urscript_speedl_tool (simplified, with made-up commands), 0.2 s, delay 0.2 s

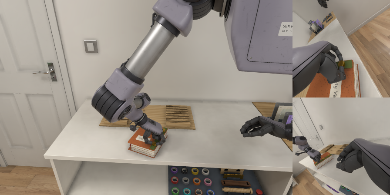R 391 496 635, -85 53 3, -8 -20 98, 4, tips 15 37 125, 21 57 125, 5 57 125, -12 57 122, -30 58 110. L 30 637 734, 1 100 0, -100 1 -1, 7, tips 14 -30 108, 22 -60 110, 5 -44 63, -12 -43 56, -28 -40 51. Base. Camera 690, -1 46 89, 100 2 0

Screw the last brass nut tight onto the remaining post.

right: speedl(in_tool([0.000, 0.000, 0.000, 0.00, 0.00, 0.00]), a=5)
right: rq_move(243)
right: set_thumb([0.000, 0.000, 0.000])
right: set_index([0.000, 0.000, 0.000])
right: set_middle([0.000, 0.000, 0.000])
right: set_ring([0.000, 0.000, 0.000])
right: set_little([0.000, 0.000, 0.000])
left: speedl(in_tool([0.003, -0.004, -0.005, 0.01, -0.01, 1.65]), a=5)
left: rq_move(255)
left: set_thumb([0.000, 0.000, 0.000])
left: set_index([0.000, 0.000, 0.000])
left: set_middle([0.000, 0.000, 0.000])
left: set_ring([0.000, 0.000, 0.000])
left: set_little([0.000, 0.000, 0.000])
set_base([0.000, 0.000, 0.00])
